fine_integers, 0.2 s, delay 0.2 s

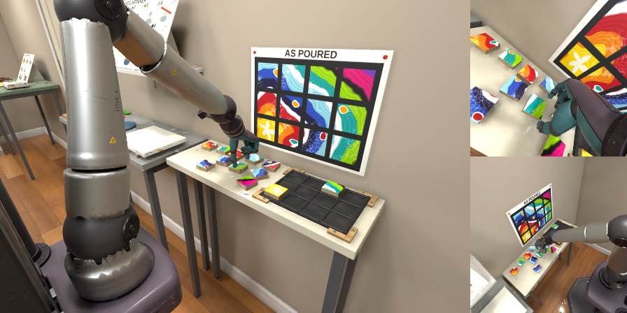R 539 110 47, 0 3 -100, 99 12 0, 37, tips 15 11 124, 15 83 125, 6 43 74, -10 40 66, -21 39 60. Base. Camera -20 -402 437, 64 62 -45, 69 -73 -2
53905,11010,4713,-20692,-23322,-314,3692,1482,1119,12440,1467,8311,12528,646,4310,7374,-999,4023,6580,-2147,3882,5955,0,0,0

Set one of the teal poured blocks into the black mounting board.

54284,12724,3797,-20660,-23684,-14,3706,1488,1131,12441,1460,8370,12543,647,4311,7385,-1005,4034,6514,-2143,3931,5979,1,2,0
